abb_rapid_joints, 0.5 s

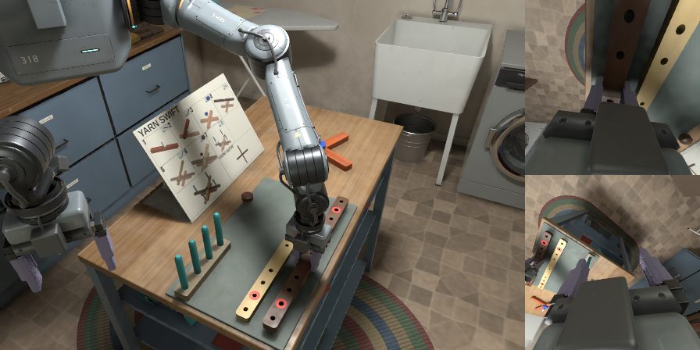R joints 83 -15 6 11 -64 -98 78, 659 -11 330, 0 0 -100, 0 -100 0, 94. L joints 76 40 -113 53 -57 10 59, 555 434 37, 0 0 -100, -76 -65 0, 33. Torso joints 787. Base. Camera 1119 132 789, -75 26 -61, 35 94 -3
T_ROB_R: MoveAbsJ [82.9,-15.3,5.6,10.6,-63.9,-98.3,78.3], vmax, fine, tool0;
T_ROB_R: g_MoveTo 94.0;
T_ROB_L: MoveAbsJ [75.7,39.9,-113.3,52.7,-56.9,9.8,58.7], vmax, fine, tool0;
T_ROB_L: g_MoveTo 33.5;
Set_torso [787.2];
Set_base [0.0,0.0,0.0];

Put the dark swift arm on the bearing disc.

T_ROB_R: MoveAbsJ [83.1,-15.4,5.8,10.5,-63.9,-98.4,78.3], vmax, fine, tool0;
T_ROB_L: MoveAbsJ [86.1,58.8,-114.8,78.7,-62.1,3.6,58.1], vmax, fine, tool0;
T_ROB_L: g_MoveTo 0.0;
Set_torso [786.0];
Set_base [-0.1,0.0,0.0];
